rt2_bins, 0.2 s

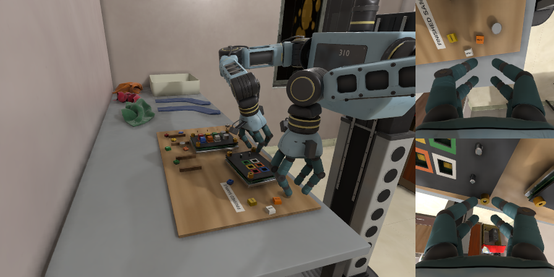R 329 -50 61, -34 -14 -93, 39 -92 0, 22, tips 18 -19 131, 19 19 131, -19 19 131, -19 -19 131. L 382 237 92, 0 0 -100, -99 15 0, 23, tips 19 19 131, 19 -20 131, -19 -19 131, -19 19 131. Base. Camera 693 629 403, -25 -89 -39, -96 27 0

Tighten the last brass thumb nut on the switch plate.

0 131 125 128 128 128 212 206 128 128 128 128 128 128 128 128 128 128 128 128 128 128 128 128 128 128 204 128 128 128 128 128 128 128 128 128 128 128 128 128 128 128
